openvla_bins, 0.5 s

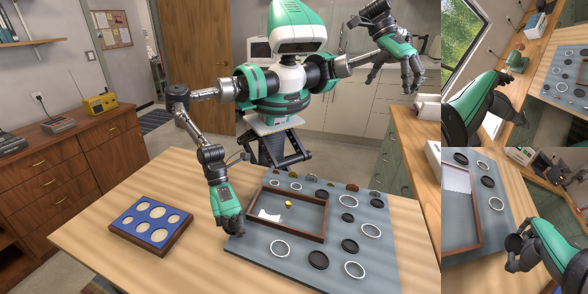R 36 232 641, 7 87 49, 35 44 -83, 29, tips 16 17 107, 16 79 108, 6 44 63, -10 41 57, -22 41 52. L 492 -183 649, 8 87 49, -40 -43 81, 96, tips 15 12 123, 21 -106 124, 4 -106 125, -13 -107 122, -28 -104 102. Base. Camera 564, -8 -87 -49

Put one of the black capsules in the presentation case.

44 115 159 129 128 128 38 128 128 128 128 128 128 128 128 128 128 129 127 128 128 128 128 128 128 128 128 128 255 128 128 128 128 128 128 128 128 128 128 128 128 128 128 128 128 128 128
